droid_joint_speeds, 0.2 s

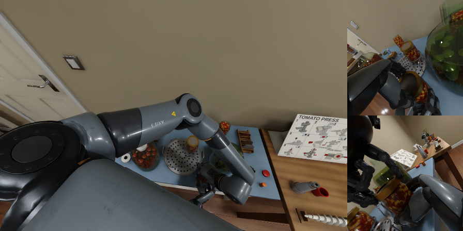R joints 14 14 -113 53 -45 -100 -127, 327 -70 59, 91 36 -22, 37 -93 0, 70, tips 17 3 124, 28 90 125, 6 90 125, -14 43 56. L joints 79 -7 -114 72 -108 87 -13, 324 -64 129, 1 -1 -100, -45 -89 0, 63, tips 18 -8 124, 28 -90 125, 6 -84 124, -14 -43 56. Torso joints 848. Base. Head 25 53. Camera 117 31 834, 55 25 -80, 42 -91 0

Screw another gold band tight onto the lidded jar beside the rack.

[0.00, 0.00, 0.00, 0.00, 0.00, 0.00, 0.00, 0.43, 0.000, 0.000, 0.000, 0.000, 0.000, 0.000, 0.000, 0.000, 0.000, 0.000, 0.000, 0.000, 0.27, -0.01, -0.21, 0.43, -0.36, -0.26, -0.37, 0.51, 0.000, 0.000, 0.000, 0.000, 0.000, 0.000, 0.000, 0.000, 0.000, 0.000, 0.000, 0.000, 0.000, 0.000, 0.000, 0.00, 0.00, 0.00]
